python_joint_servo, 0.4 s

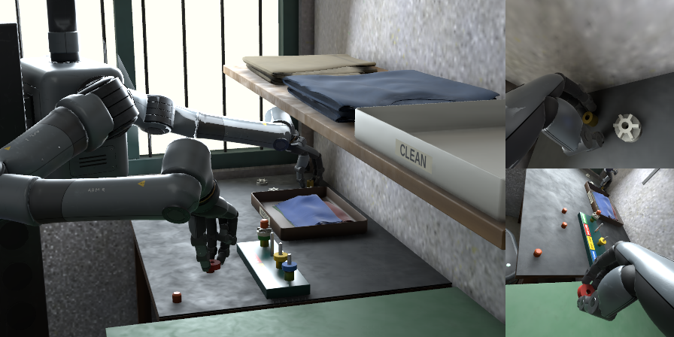R joints -67 26 61 123 -74 85 102, 140 -458 135, 0 -2 -100, 81 59 -1, 19, tips 17 28 123, 25 62 124, 6 64 124, -14 43 56. L joints 62 19 -50 34 32 -49 47, 807 196 17, 3 1 -100, -98 -21 -3, 35, tips 17 -21 123, 26 -73 125, 6 -72 125, -13 -40 66. Torso joints 562. Base. Camera -443 -1588 633, 49 83 -26, 86 -51 -1
right.servo_j([-1.171, 0.450, 1.070, 2.139, -1.300, 1.485, 1.786])
right.gripper.move(0.019)
right.move_thumb(0.017, 0.028, 0.123)
right.move_index(0.025, 0.062, 0.124)
right.move_middle(0.006, 0.064, 0.124)
right.move_ring(-0.014, 0.043, 0.056)
left.servo_j([1.090, 0.328, -0.878, 0.591, 0.562, -0.855, 0.812])
left.gripper.move(0.035)
left.move_thumb(0.017, -0.021, 0.123)
left.move_index(0.026, -0.073, 0.125)
left.move_middle(0.006, -0.072, 0.125)
left.move_ring(-0.013, -0.040, 0.066)
torso.move(0.562)
base.move(0.000, 0.000, 0.000)

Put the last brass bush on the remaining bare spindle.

right.servo_j([-1.171, 0.451, 1.070, 2.139, -1.300, 1.485, 1.787])
right.gripper.move(0.004)
right.move_thumb(0.018, 0.047, 0.118)
right.move_index(0.024, 0.053, 0.121)
right.move_middle(0.006, 0.054, 0.120)
right.move_ring(-0.013, 0.043, 0.056)
left.servo_j([1.085, 0.331, -0.878, 0.599, 0.556, -0.851, 0.816])
left.gripper.move(0.030)
left.move_thumb(0.017, -0.024, 0.123)
left.move_index(0.025, -0.068, 0.125)
left.move_middle(0.006, -0.068, 0.125)
